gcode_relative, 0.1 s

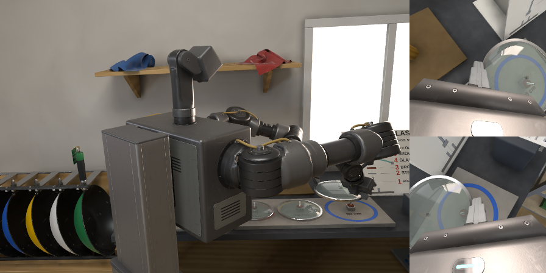R 750 -215 892, 64 -4 -77, -5 -100 1, 0. L 757 2 893, 64 -1 -77, -3 -100 -2, 0. Base. Camera -521 -755 1497, 63 74 -26, 75 -66 -5

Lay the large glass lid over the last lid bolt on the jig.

T2 G91 G1 X0.0 Y0.0 Z0.0 A0.0 B0.0 C0.0 S0.4
M100 (base) 0.0 0.0 -0.2
